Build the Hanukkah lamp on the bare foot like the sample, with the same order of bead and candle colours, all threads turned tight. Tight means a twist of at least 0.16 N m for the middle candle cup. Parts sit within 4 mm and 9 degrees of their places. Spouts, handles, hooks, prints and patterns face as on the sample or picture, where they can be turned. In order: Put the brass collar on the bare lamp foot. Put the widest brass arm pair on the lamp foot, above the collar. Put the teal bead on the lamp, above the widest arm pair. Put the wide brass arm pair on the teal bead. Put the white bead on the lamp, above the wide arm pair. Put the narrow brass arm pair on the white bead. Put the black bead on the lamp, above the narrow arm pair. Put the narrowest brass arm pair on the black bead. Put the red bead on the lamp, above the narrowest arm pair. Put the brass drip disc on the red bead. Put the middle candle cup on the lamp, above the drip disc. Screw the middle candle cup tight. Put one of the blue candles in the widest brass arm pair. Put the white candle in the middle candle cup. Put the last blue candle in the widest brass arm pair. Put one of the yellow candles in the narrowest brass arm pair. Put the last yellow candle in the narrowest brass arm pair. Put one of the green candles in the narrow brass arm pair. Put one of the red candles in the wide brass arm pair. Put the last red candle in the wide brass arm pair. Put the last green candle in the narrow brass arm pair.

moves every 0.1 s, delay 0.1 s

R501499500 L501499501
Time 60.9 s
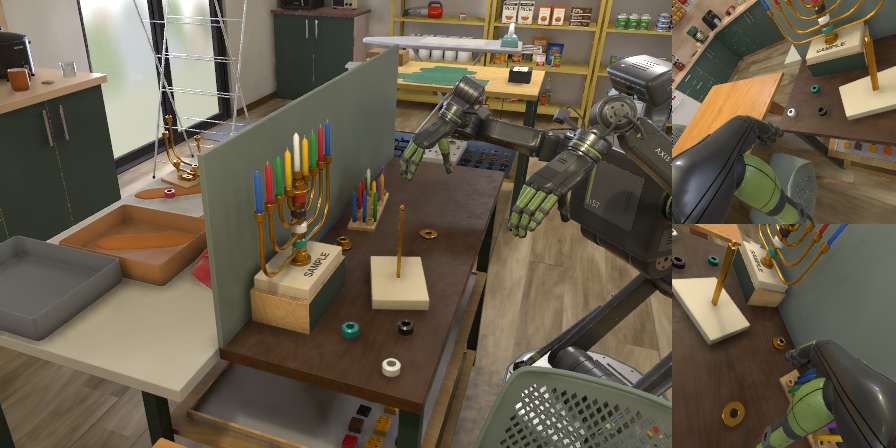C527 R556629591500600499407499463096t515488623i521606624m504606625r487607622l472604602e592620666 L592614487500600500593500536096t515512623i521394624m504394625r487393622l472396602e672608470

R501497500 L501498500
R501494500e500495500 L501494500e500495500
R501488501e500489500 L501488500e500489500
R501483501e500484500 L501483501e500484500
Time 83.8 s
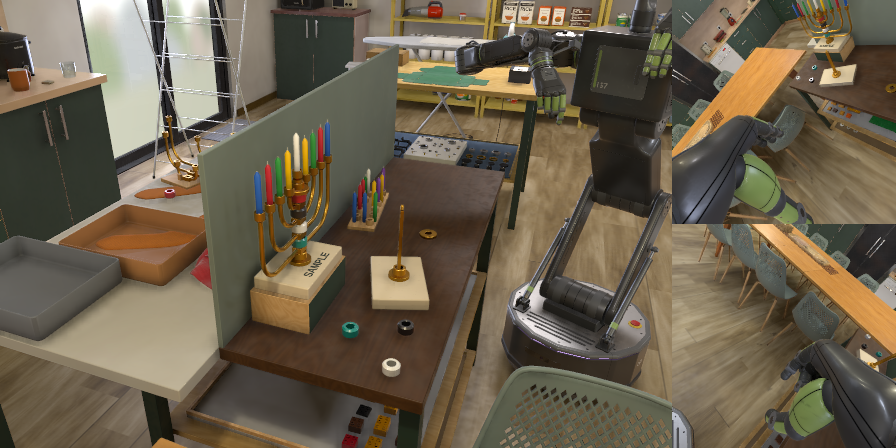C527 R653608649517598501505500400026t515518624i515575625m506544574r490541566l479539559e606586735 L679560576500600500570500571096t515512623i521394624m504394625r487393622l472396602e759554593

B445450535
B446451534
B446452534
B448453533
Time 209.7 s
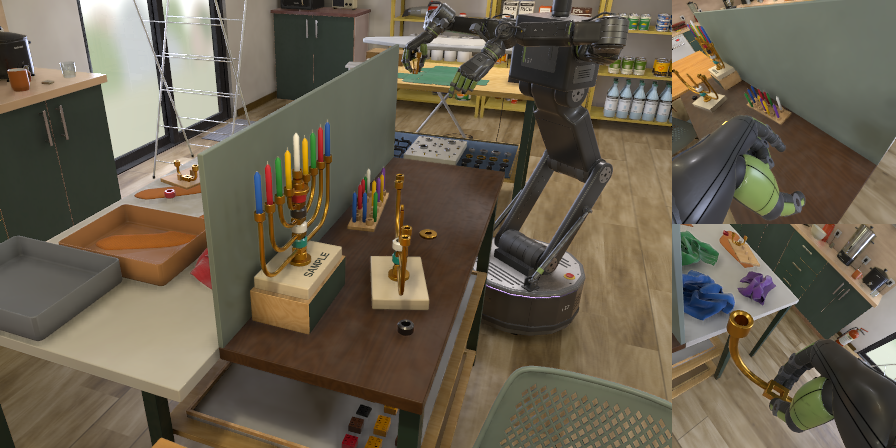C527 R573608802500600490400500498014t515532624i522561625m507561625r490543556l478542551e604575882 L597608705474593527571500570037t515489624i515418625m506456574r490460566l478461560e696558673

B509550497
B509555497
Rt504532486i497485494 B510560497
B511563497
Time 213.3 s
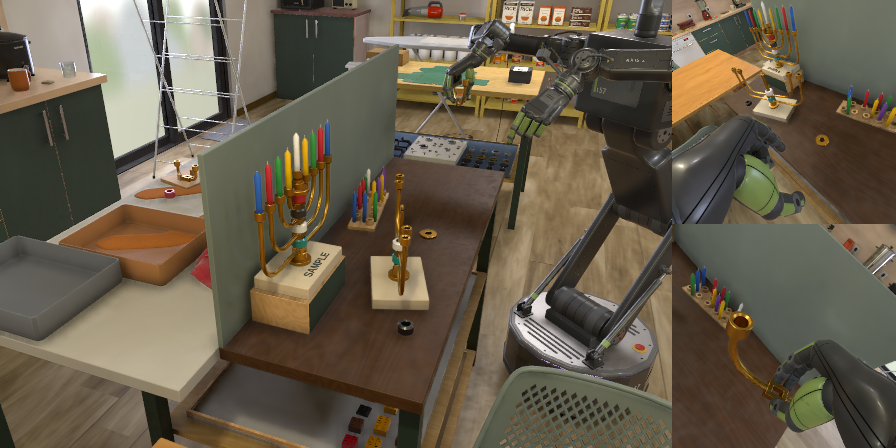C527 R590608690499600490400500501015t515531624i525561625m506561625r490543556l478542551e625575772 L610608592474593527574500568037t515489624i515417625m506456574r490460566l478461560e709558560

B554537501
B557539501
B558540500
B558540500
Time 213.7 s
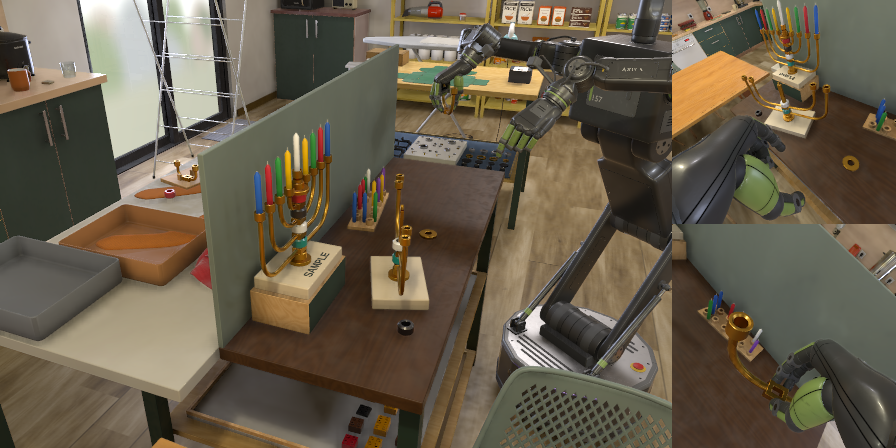C527 R574608660500600490400500501015t515531624i525561625m506561625r490543556l478542551e608575740 L595608563474593527573500568037t515489624i515417625m506456574r490460566l478461560e693558529

B557540501
B557539501
B555537500
B552536500
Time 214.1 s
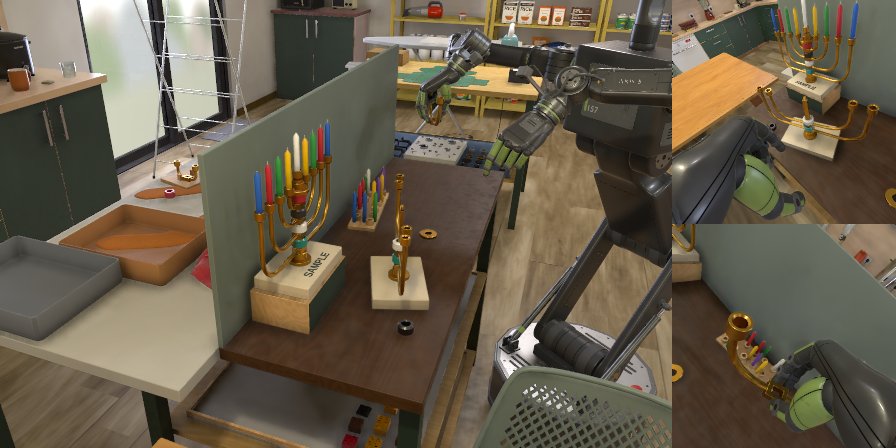C527 R562608637500600490400500501015t515531624i525561625m506561625r490543556l478542551e598575720 L583608539474593527573500568037t515489624i515417625m506456574r490460566l478461560e683557508

B548534501
B544531501
B540527500
B535524500
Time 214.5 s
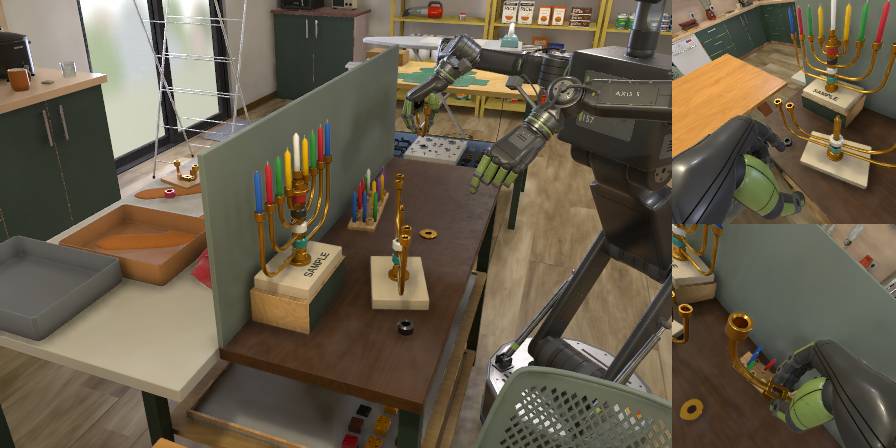C527 R551608614500600491400500500015t515531624i525561625m506561625r490543556l478542551e586575697 L572608516474593528573500568037t515489624i515417625m506456574r490460566l478461560e671557485

B529520500
B524516500
B517512500
B511508500
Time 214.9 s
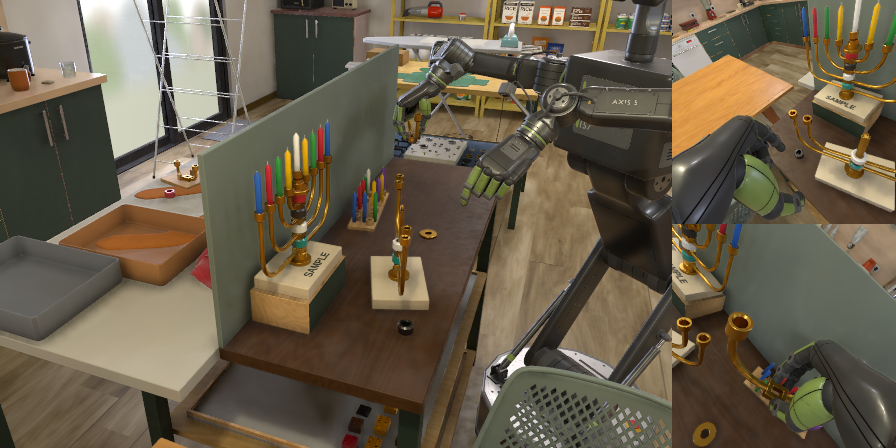C527 R544608601500600491400500500015t515531624i525561625m506561625r490543556l478542551e578575683 L565608503474593528573500568037t515489624i515417625m506456574r490460566l478461560e664557471

hold
hold
hold
hold
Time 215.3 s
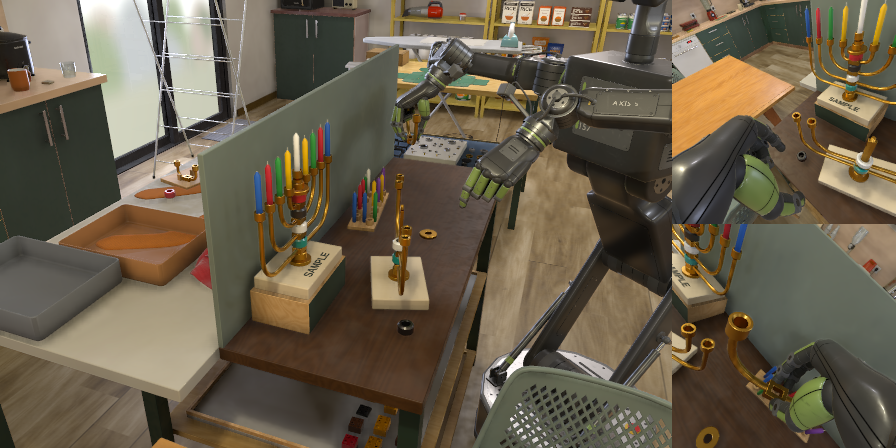C527 R544607600499600490400499500015t515531624i525561625m506561625r490543556l478542551e577575680 L564607502474593527573500568037t515489624i515417625m506456574r490460566l478461560e662557468

Rt505532486i496482493
hold
hold
hold
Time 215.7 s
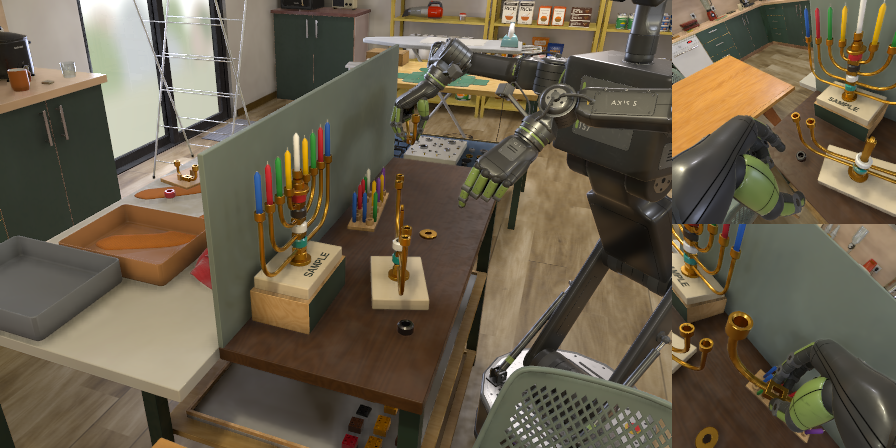C527 R543608599500600490400500500015t516531624i525561625m506561625r490543556l478542551e577575679 L564608502474593527573500568037t515489624i515417625m506456574r490460566l478461560e662558468

hold
hold
R499500489 L495509497
R497501476 L488522493
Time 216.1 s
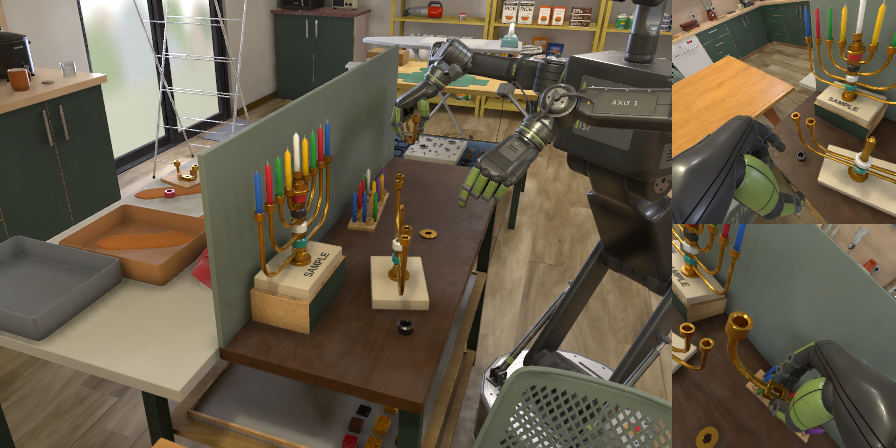C527 R543608599499600490400499501015t516531624i525561625m506561625r490543556l478542551e577575679 L564608502474593527573500568037t515489624i515417625m506456574r490460566l478461560e662558468

R494504463 L481534488
R492505455 L477541485
R492506452499500501500 L476544485e479523507
R493505452 L476543486e479522509
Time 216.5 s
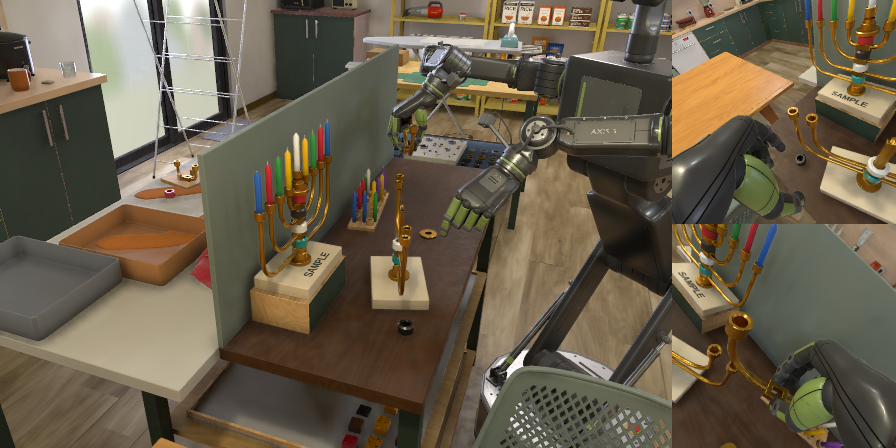C527 R540610583500600491400500500014t516531624i525561625m506561625r490543556l478542551e569575666 L555624497475593528573500568037t515489624i515417625m506456574r490460566l478461560e656565469

R494505452 L476543487e478525511
R493505452 L476544487e478528513
R492505451 L476544486e476528516
R492506452499500501500 L476544486
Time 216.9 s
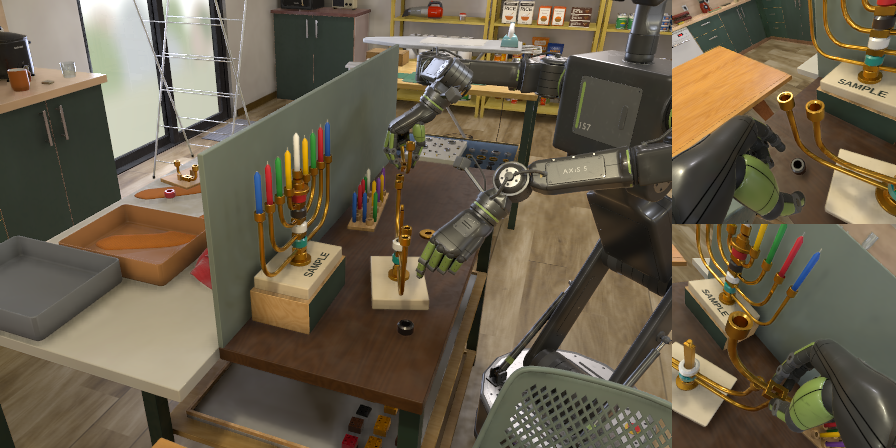C527 R536613562500599490400500500014t516531624i525561625m506561625r490543556l478542551e563575645 L544643491475593528573500568037t515489624i515417625m506456575r490460566l478461560e647576474

R493506453 L477544488
R494505456498500501500t505532486i495481492m499484492 L480541490
R497504464 L488536494
R499503476 L495526497
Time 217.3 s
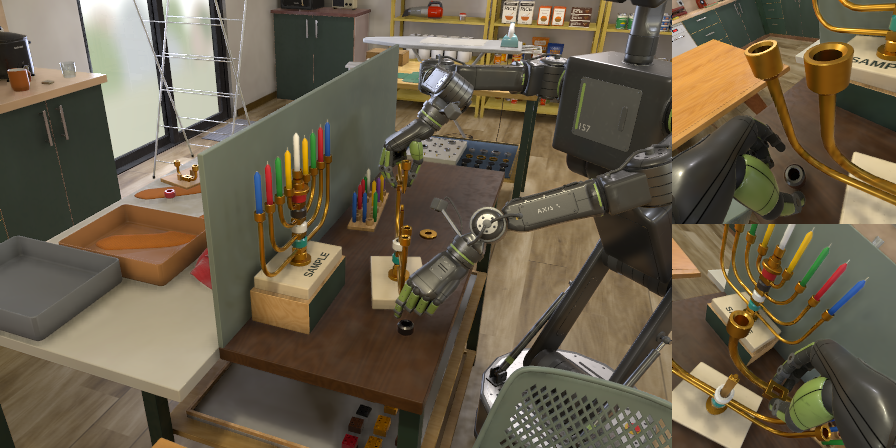C527 R532616541499599489400499500014t516531624i523561625m505560625r490543556l478542551e563577626 L534662486475593528573499568037t515489624i515417625m506456575r490460566l478461560e637589482

R501501489 L500512500
R501499498 L501502501
R501498501t502532486i499479491m500487493
hold
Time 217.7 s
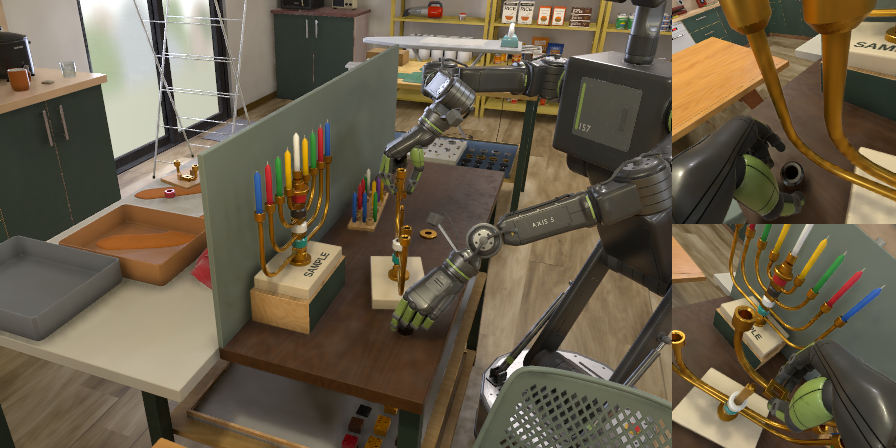C527 R532617536499599488400499500014t518531624i522561625m505559625r490543556l478542551e564577619 L533668485474593527573500568037t515489624i515417625m506456575r490460566l478461560e635595486

hold
Rt502533486i495482492 L502499501
R501499502
hold
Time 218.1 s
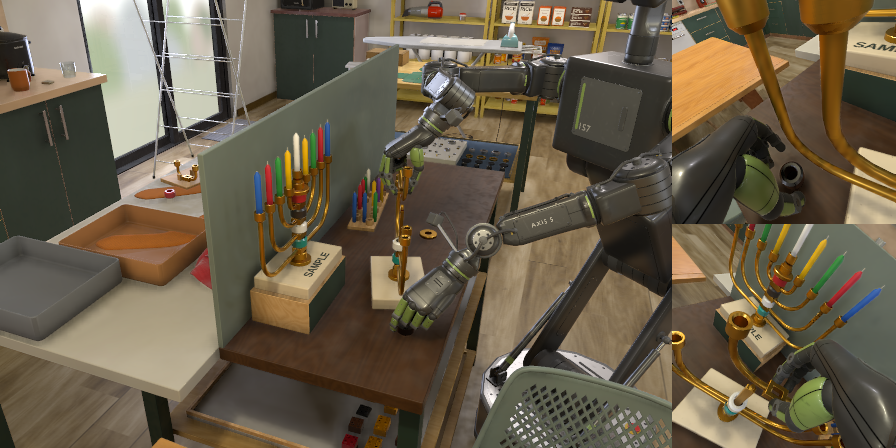C527 R532617536499599488400499500015t516531624i523561625m505560625r490543556l478542551e564577619 L533668485474593527573500568037t515489624i515417625m506456575r490460566l478461560e635595486

R501498502
Ri499480492
hold
hold
